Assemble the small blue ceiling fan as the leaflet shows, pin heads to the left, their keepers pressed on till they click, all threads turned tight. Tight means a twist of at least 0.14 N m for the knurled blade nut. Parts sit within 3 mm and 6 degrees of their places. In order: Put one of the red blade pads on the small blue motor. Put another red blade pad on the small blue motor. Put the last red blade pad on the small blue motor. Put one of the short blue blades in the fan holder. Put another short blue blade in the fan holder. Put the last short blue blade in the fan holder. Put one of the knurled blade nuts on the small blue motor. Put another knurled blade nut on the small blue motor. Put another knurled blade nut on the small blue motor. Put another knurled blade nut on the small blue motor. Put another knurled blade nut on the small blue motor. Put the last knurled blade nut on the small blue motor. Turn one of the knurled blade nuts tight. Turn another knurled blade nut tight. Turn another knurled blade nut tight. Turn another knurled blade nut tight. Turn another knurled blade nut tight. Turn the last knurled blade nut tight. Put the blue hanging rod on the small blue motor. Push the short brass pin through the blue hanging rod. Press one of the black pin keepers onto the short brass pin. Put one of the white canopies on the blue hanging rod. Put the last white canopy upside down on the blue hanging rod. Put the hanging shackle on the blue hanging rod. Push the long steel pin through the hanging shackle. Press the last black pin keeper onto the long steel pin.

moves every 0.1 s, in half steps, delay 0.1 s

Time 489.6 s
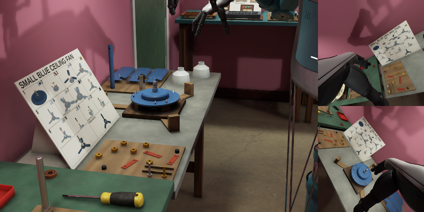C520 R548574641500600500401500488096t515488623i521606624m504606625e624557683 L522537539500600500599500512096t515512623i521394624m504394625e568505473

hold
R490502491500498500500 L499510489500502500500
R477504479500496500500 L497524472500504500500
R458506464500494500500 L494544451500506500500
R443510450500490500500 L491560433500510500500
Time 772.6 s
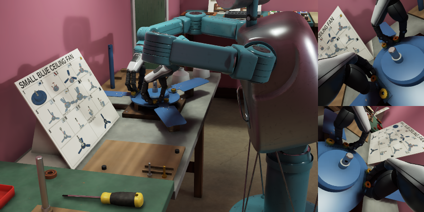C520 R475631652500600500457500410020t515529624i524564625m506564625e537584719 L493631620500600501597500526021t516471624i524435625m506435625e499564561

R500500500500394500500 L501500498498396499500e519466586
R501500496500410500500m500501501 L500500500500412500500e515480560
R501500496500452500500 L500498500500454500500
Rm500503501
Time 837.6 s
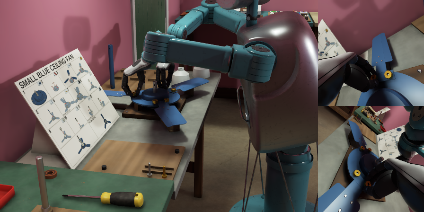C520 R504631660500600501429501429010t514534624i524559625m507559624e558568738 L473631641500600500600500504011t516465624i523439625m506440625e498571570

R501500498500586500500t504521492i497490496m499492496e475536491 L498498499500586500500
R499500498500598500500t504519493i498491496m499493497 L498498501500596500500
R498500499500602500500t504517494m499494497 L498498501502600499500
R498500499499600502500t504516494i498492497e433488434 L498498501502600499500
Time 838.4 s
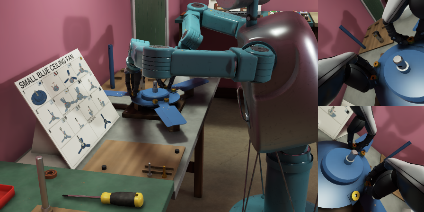C520 R504631660500600499415501552010t515534624i524560625m506558624e537569718 L472631641500600499528500404011t515465624i523440625m506440624e497578548

R498500499502586501500e467440415 L499496504500586500500e495564534
R498498501502594501500e475444417 L499498502500592500500
R498498501502602499500e477466422 L501498502500600500500
R499498502502580499500e487474441 L503498503501578498500
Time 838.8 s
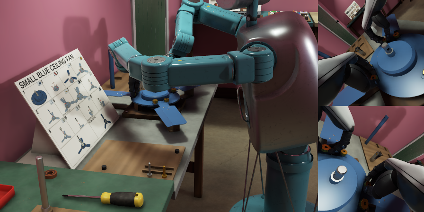C520 R504631660500600499467500594010t515534624i523560625m506558624e532559701 L472631641499600500462500408011t516465624i523439625m506440624e496587559

R499498502500538500500t503520492 L503498503501538498500
R499498502500510500500
hold
Rt503519493i499491497m500494497 Lt500482493m500507497
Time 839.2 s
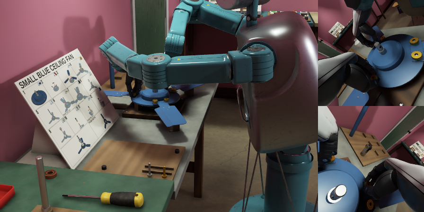C520 R504631660500600500483500599010t515534624i523559625m506558624e531557697 L472631641500600501447500415011t515465624i523439625m506440624e496588564

R499498502501498498500t501509498i499495499m500497499 Lt500491498i500504499m500503499
R499500502501496498500t500499500i499500500m500500501 L503498503498496499500t501500500i500499500m500501500
R500500500500488500500i500501500m500501500 L503498503498488499500t500501500m500499500
R500500500500476500500t500499500i500502500m500502500 L501498502500478500500t500500499i500498500m500498499
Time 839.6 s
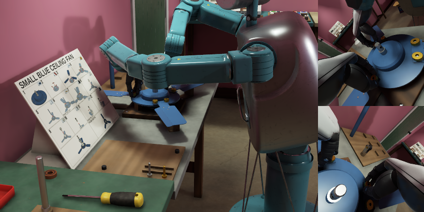C520 R504631660500600500479500598013t515531624i523561625m505559625e531557698 L472631641500600500450500413014t515468625i523439625m506439625e496588564

R500500500501452498500t500499500i500502500m500503500 L502500501500452500500t500500499i500497500m500497500
R500500500501422498500m500502500 L502500501500422500500m500498500
R500500500500408500500e531482556 L502500501500408500500i500499500
R502500501500408500500t500500499 L502500501501408498500t501499500i500501500
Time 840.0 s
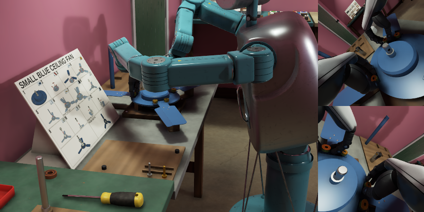C520 R504631660500600500435500576017t515530624i523562625m505562624e535555706 L472631641499600499498499400018t515469624i523436625m506437624e497585552

R502500501500412500500 L502500501502412499500
R499500502500412500500e545502572 L500500500502412499500
R499500502500412500500t500499500i500501500m500501500 L500500500501410498500e499484510
R500500500498406499500t500499501 L500498500500404500500
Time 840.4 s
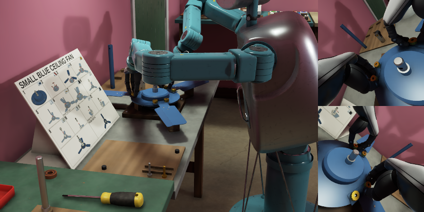C520 R504631660500600501402500520017t515530623i523563625m505562624e545555721 L473631641500600500559499419017t515469624i523437625m506437624e497579549

R500500500498400499500 L499500502500396500500
R501500502498404499500e557510557 L498500501500400500500e496498538
R499500502498416499500m501501500e542488530 L498500499500414500500e500490570
R498500501498426499500i500501500m501502501 L498500499498424501500
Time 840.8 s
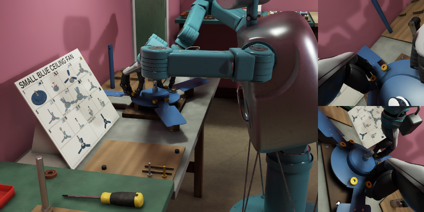C520 R504631660500600501412501453019t515529624i523563625m506563624e556556732 L472631641500600501597500475017t515469624i523437625m506437624e496578561

R498498501500432500500 L502500501498428499500
R498500501500436500500e502524515 L502500501498432499500
R498500499500438500500e496560522 L500500500498436499500
R499502502500434500500e490584522 L500502500498436499500e513498561
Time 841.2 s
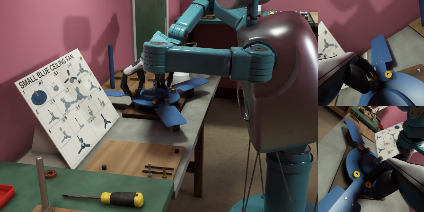C520 R504631660500600501444501417020t515529624i523564625m506564625e557561735 L472631641500600500597500525017t515469624i523437625m506437624e498579574

R500500500500422500500e478598511 L500502500499424498500e519488569
R501500498500414500500 L500500500500416500500t500501500i500499500
R502502499498436499500 L500500500499438502500t500502500
R501502498m500503501
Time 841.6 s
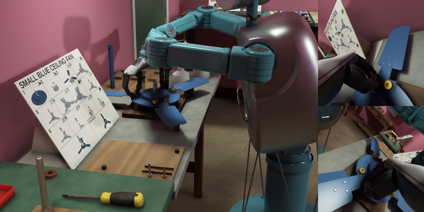C520 R504631660500600499493499400020t515529624i523564625m506563625e552576735 L472631642500600500571500570018t515470624i523437625m506437624e501579587

L500498500500496500500
R501500498502498501500
Lm500499500
Rt500501500i500499500m500500501 Lt500499501m500500501
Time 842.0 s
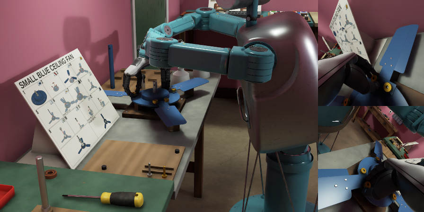C520 R504631660500600500496500400020t515529624i523564625m506564625e551576735 L472631641500600500570500572019t515471624i523436625m506437624e502579588

R500502500500502500500t500505500i500496500m500496500 L500500500500502500500t500496501i500503501m500503501
R500502500500504500500m500495500 L500500500500504500500t500495500
R499502502501506498500t500499500i500495500 L500500500500506500500t500495499i500505500m500505500
R498500499500508500500t501505498i500499499m500498499 L500500500500508500500t500494498i500502499m500502499
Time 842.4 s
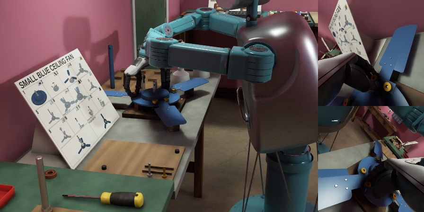C520 R504631660500600500494500400015t515530625i523561625m506560626e552576735 L472631642500600500572500570014t515468625i524439626m506439626e502579588

R498500499500516500500t502516495i499495498m500494497 L500500500500516500500t501488497i500504498m500504498e497482489
R500500500500526500500t502525491i499492496m499491495 L500500500500524500500t501483494i499506497m500506496e497470481
R500500500500544500500t503527490i498489496m499489494 L499500498500542500500t501482494i499508497m500507496
R501500498500562500500i498488496m499488495 L499498498500562500500
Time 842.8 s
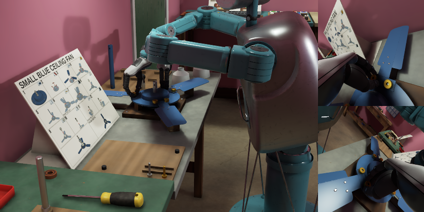C520 R504631660500600500474500404010t514534624i524560624m506558624e554574737 L473631642500600500584500555012t516466624i524439625m506440624e500574583

R501498498500574500500m500489495e523456508 L498498499500574500500t501481493i498510497m500508497
R501500498500576500500 L498498499500576500500t502480493
R502500499500574500500t504523491i498489496m500491496e504492501 L498498499500576500500
R503500497500576500500t504521492i498491497m500492497e490532499 L498498501500578500500
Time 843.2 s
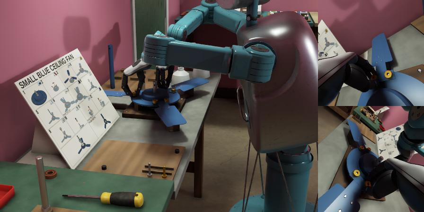C520 R504631660500600501423501436010t514534624i523560625m506558625e558568738 L473631641500600499600500496011t516466624i524439625m507441625e497573569

R501500498500588500500t504519493m500493497 L498498501502586501500t501483494i499509497m499506497
R501500498500598500500t504517494i499492497 L498498501502596499500t500482493
R499500498499600502500t503516494i499493497m499493496 L499498502502600499500t500483494e501510428
R499500498499598502500t503515495i499493498m499494497 L499498502502600501500i498507498
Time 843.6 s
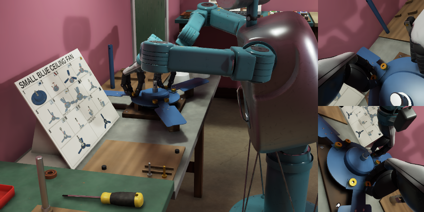C520 R504631660501600500400501492011t514533624i524559625m506558625e550571732 L473631641501600499580499440010t516465624i524440625m506441624e497575554

R499498498500594500500t503516495e433486426 L499498502502594501500
R499498498502588501500t504519493i499492497m500493497 L499498502502588501500
R499500498502584501500e446482422 L499498502502584501500
R499500498502584501500e457460420 L499498504502584499500
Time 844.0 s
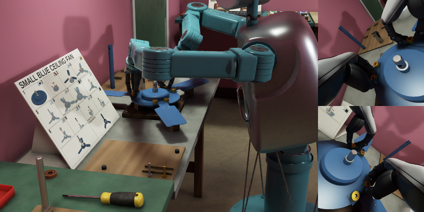C520 R504631660500600499416501554011t514533624i524559625m506559625e537568717 L472631641500600499526500403010t516465624i523440625m505441624e497579548

R499498498502586499500t504520493e467438413 L499498504500586500500e496558538
R496498499502594499500t505520493i498492497m499492496e475444415 L499498504500592500500
R496498499500602500500t505520493i498491497e477474423 L501498502501600498500
R498498499502576501500e484492450 L503498503501576498500
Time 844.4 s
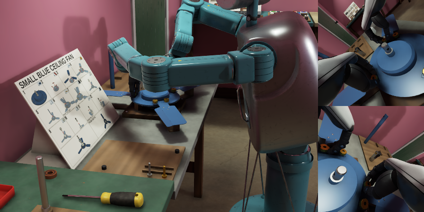C520 R504631660500600499469501595011t514533624i524559625m505559625e532559701 L472631641500600500460500408010t517465624i524439625m505441624e496588560

R498498501502534501500t505521492 L503498503501536498500
Lt498484494m501505498
hold
Rt505519493i498492497 Lt498486495m500504498
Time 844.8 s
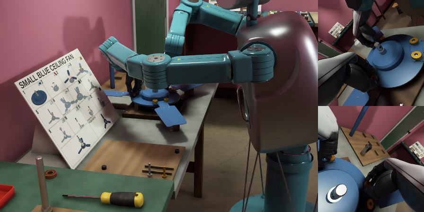C520 R504631660500600500483500599011t514533624i524559625m505558624e531559698 L472631641500600501446501416011t516466624i524440625m506441625e497588565

R498498501500498500500t502509498i499496499m500496499 L503498503500498500500t499493498i500503499m500502499
R498500501500494500500t500499500i500501500m500501500 L503498503500494500500t501500500i500499500m499500500
R498500501500486500500t500499500 L503498503498486499500t501501500m500499500
R500500500500476500500t500499500i500502500m500501500 L501500502498476499500i500498500m500498500
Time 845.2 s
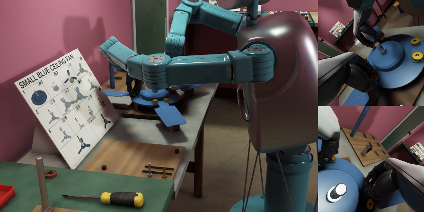C520 R504631660500600500478500598014t513531624i524561625m505560625e531559699 L472631641500600501451500413015t517469625i524439625m506440625e496588563

R500500500500450500500t501499500i500502500m500502500 L500500500498450499500t500500499i500497500m500497500
R500500500501420498500e522484541 L500500500500420500500t500500499
R500500500501406498500 L502500501500406500500m500499500
R502498501500408500500e537488564 L502500501502408499500
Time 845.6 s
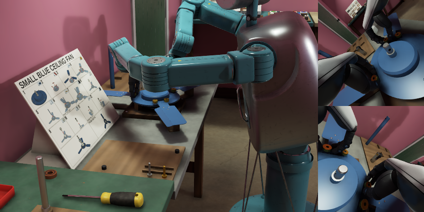C520 R504631660500600500433500574017t514530624i524562625m505562625e535556707 L472631641499600499499499400018t517470624i524436625m506438625e497585552

R501500502500412500500i500501500m500502500 L502500501502412499500e503476472
R499500502500412500500m501502500 L502500499501410498500
R500500500498408499500e557508581 L500500500500406500500
R500500500498402499500 L499498502500400500500t500501500
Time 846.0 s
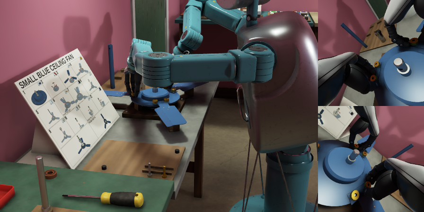C520 R504631660501600500401500517019t514530624i524563625m506564625e545556722 L473631641500600499561500421018t517470624i524436625m506437625e497580550

R500500500500398500500e564510571 L499500502500396500500
R499502502500406500500t500499500 L498500501500404500500
R499500502498418499500i500501500e540490527 L498500499500416500500e499500541
R499500502498426499500m500501500 L501500498500424500500t499500500m500499500
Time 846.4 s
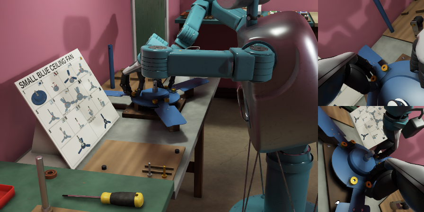C520 R504631660500600501413501450019t514529624i524564625m506564625e556557733 L472631642500600501597500478019t517471624i524436625m506437625e496579562

R498498501498432499500t501500500 L500500500498428499500
R498498501498436499500e502532515 L501500502498434499500
R496500499500438500500e494570523 L500502500498436499500m501499500
R498502499500430500500e485592519 L500502500498432499500e516482566
